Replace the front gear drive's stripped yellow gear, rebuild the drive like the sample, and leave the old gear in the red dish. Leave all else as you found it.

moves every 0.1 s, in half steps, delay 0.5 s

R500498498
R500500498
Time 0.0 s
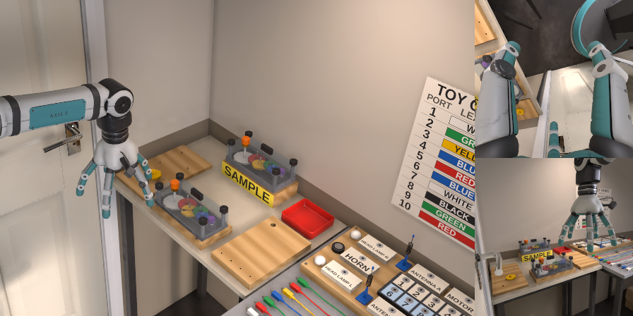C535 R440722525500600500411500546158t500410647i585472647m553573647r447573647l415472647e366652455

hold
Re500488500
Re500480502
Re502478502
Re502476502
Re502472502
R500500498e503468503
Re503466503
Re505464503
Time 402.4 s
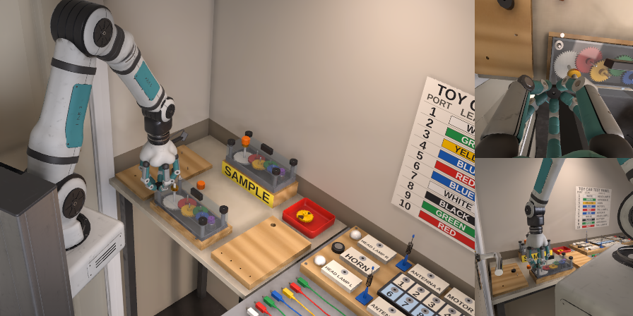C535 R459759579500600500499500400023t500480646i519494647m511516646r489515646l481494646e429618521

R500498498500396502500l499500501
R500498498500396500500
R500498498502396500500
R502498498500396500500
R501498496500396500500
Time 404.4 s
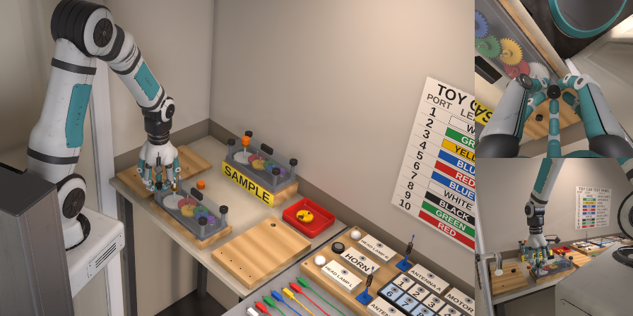C535 R459759579500600500426500568031t500476647i523493646m514519647r486520647l478493647e429618521

R500502498502396500500
R499502496500406500500
R499500496500444500500
hold
hold
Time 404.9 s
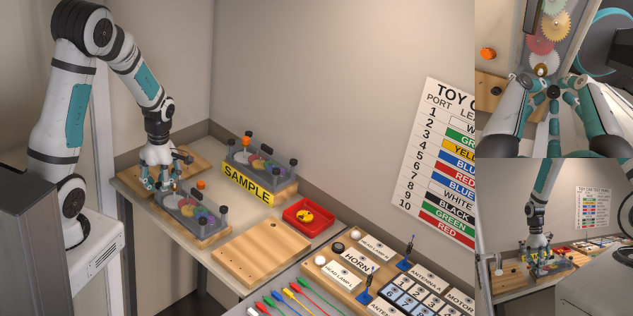C535 R459759579500600500406500466031t500476647i523493646m514519647r486520647l478493647e429618521

R502498498t500501500r500499500l501500500
R502498498500502500500t500504500i497501500m497497500r502496500l504501500
R502498498500504500500t500506500i496501500m497496500r503495500l505501500
R502500498500506500500t500506500i495501500m497496500r503495500l505502500
R502500498500510500500i495501500m497496500r503496500l505501500
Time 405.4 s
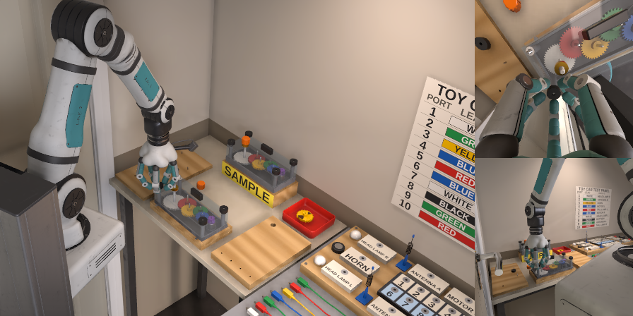C535 R459759579500600500437500422031t500476647i523493646m514519647r486520647l478493647e429618521

R500498498500514500500t500502499i499500499m499499499r502498499l502501499
R502498498500522500500t500505497i494502497m496495497r505493496l507502496
R501500496500552500500t500509494i490504493m493491493r507489492l512503492
R501498496500584500500t500508496i491504495m494492495r506490494l511502494
R500498498500598500500t500508496i491504495m493492495r506489494
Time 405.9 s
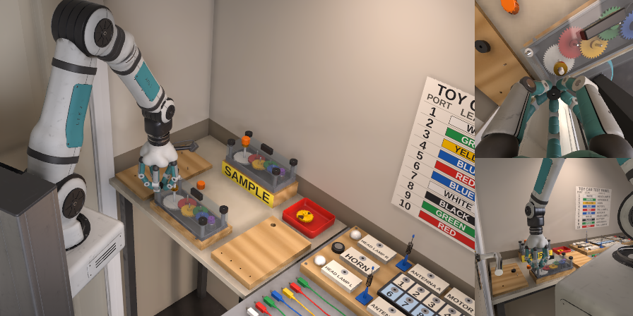C535 R459759579500600500434500425022t500482647i519494647m511515647r488516647l482494647e429618521

R500498498500600500500t500509496i490505495m492491494r507488493l512502494
R502496498502602500500t500511495i488505493m491489493r508487492l514503493
R502498498502602500500t500511494
R500498498500600500500
R500496498500600500500l514502492
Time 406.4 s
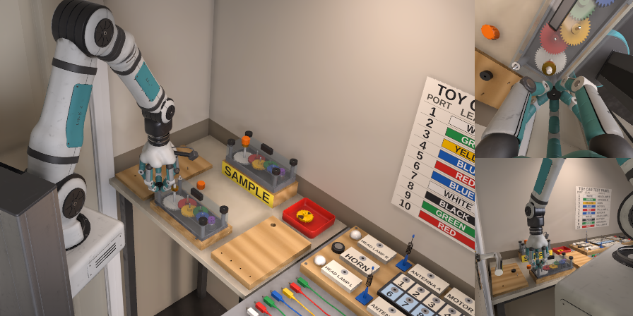C535 R459760579500600500403500474019t500483646i517494646m511514646r490515646l483495646e429618522

R500498498500602500500
R500498498500602502500
R502496498500600502500
R502496498500600500500
R500498498500600500500
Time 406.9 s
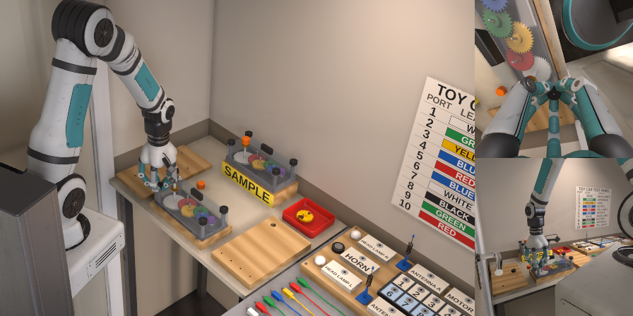C535 R459760579501600500424500565018t500483646i517494645m511514646r490514646l484495646e429618522

R500498498500602500500
R500496498500602500500
R500496498500600500500
R502496498500600500500
R502498498502602500500i489506493m491490492r508487491l514501492
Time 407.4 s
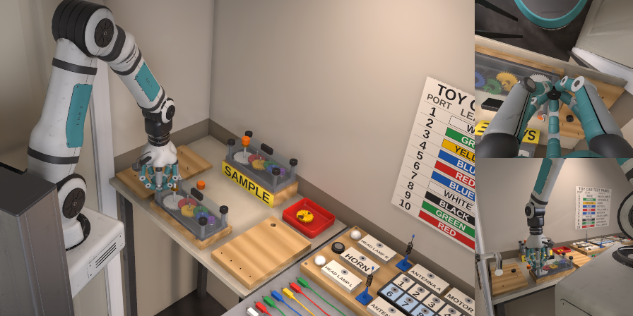C535 R459760579500600500510500599018t500483646i517494645m511514646r490514646l484495646e429618522

R500498498502602500500
R500496498500600500500
R502496498500600500500
R502496498500600500500
R500496498500600500500
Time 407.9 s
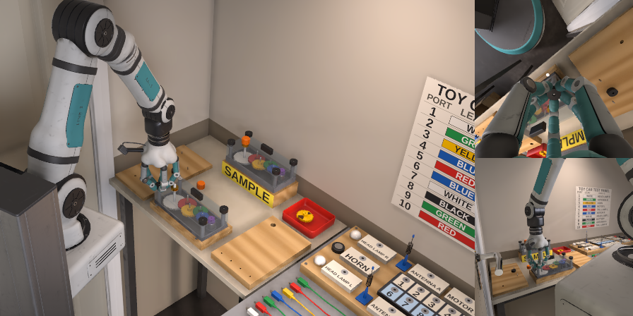C535 R459760579500600500588500548018t500483646i517494645m511514646r490514646l484495646e429618522

R500498498500602500500
R502498498502602500500
R502496498502600500500
R499496496500600500500
R500496498500602500500
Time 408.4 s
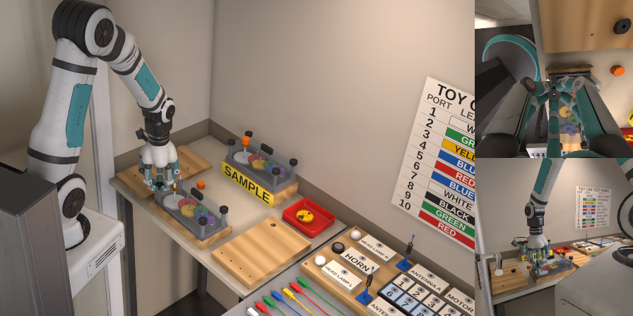C535 R459760579500600499593500464018t500483646i517494645m510514646r489514646l484495646e429618522

R500496498500602500500i489505495r510488492
R502496498500590500500
R502498498500554500500
hold
Rt500509495i491504494m493491494r508489492l512500494
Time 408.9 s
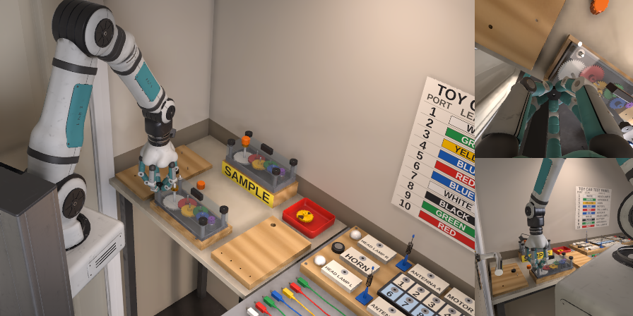C535 R459760579500600500514500401018t500483646i517494645m510514646r489514646l484495646e429618522

Rt500507496i493504496m494493496r507491494l510500496
R499496496t500505497i495503497m496495497r505494496l507500497
R499496496500498500500t500502499i498501499m499498499r501498499l502500499
R500496498500496500500t500501500i500500501m500500499r500501500l500500499
R500494498500494500500t500499500i501500500m500501500
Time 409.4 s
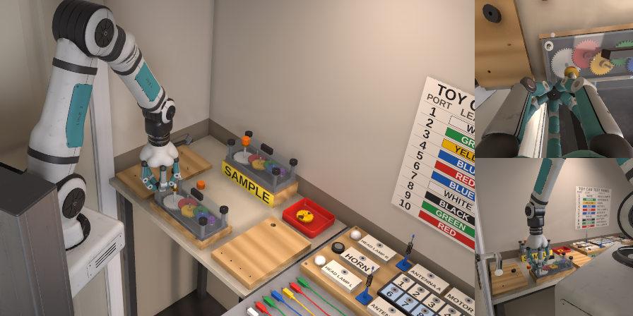C535 R459760579500600500471500404019t500483646i517494646m510514646r490514646l484495646e429618522

R500492498500482500500r500500499l500500499
R500494498500446500500t500499499i501500499m500501499r500500499l499500499
R500496498500412500500t500497500i503499500m502502500r498502500l497499500
R502498498500398500500t500496499m503503499r497504500l496499500
R502498498500396500500t500497500i502499500r498503500
R502498498500396500500m501501500
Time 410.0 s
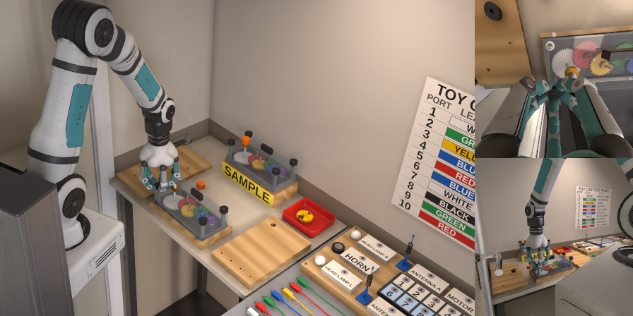C535 R459759579500600500474500404022t500482647i519494647m511515646r489516647l482494646e429618521

R500498498500396502500i501500500l499499501
R500498498500398502500t500499500m500500501l499500501
R502498498500398500500l499500501
R501498496500396500500
R499500496500396500500
